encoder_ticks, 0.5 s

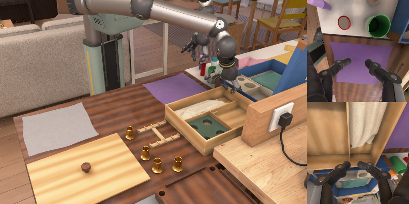R joints 98 -6 -129 37 -47 52 -19, 698 45 911, -5 39 -92, -99 12 11, 15, tips 0 -26 145, 23 103 128, 0 7 144, -23 106 126. L joints 115 39 -118 120 -65 13 -26, 452 161 925, -2 -9 -100, 97 -26 0, 30, tips 0 25 144, 23 -102 129, 0 -23 147, -23 -102 129. Torso joints 697. Base. Camera 1177 -901 1505, -58 60 -55, 72 70 0
3167,1979,578,2467,1515,2644,1834,15,0,-26,145,23,103,128,0,7,144,-23,106,126,3361,2493,705,3419,1303,2198,1758,30,0,25,144,23,-102,129,0,-23,147,-23,-102,129,697,0,0,2048

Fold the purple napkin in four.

3169,1980,579,2470,1513,2645,1834,52,0,-48,149,23,103,128,0,38,151,-23,105,127,3361,2493,705,3419,1303,2198,1758,30,0,25,144,23,-103,130,0,-23,147,-23,-102,129,697,0,0,2048
